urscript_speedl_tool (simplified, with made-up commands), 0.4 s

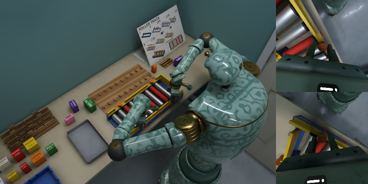R 234 1208 903, -1 100 0, -6 0 -100, 37. L 32 1209 716, -1 100 0, 0 0 -100, 37. Base. Camera 2134, 1 79 62, 100 -1 0

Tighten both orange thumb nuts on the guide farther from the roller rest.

right: speedl(in_tool([0.000, 0.000, 0.001, 0.02, 0.00, -2.03]), a=5)
right: rq_move(169)
left: speedl(in_tool([-0.001, 0.000, -0.001, -0.01, 0.01, -2.02]), a=5)
left: rq_move(169)
set_base([0.000, 0.000, 0.000])
